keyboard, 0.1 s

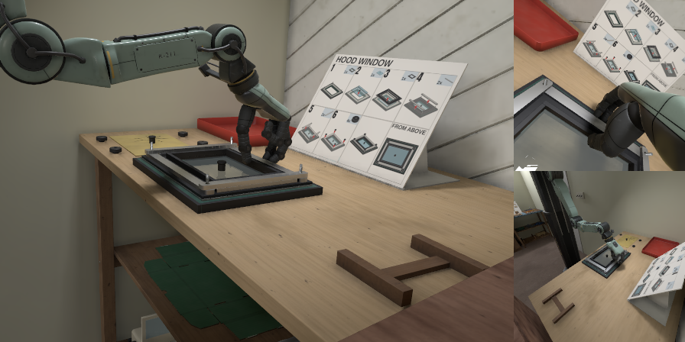R 17 241 1023, -6 100 -4, 85 7 52, 39, tips 19 27 148, 30 84 150, 8 87 150, -13 52 67. Base. Camera 283, 1 26 97, 100 -5 0

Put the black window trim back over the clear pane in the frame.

> x15
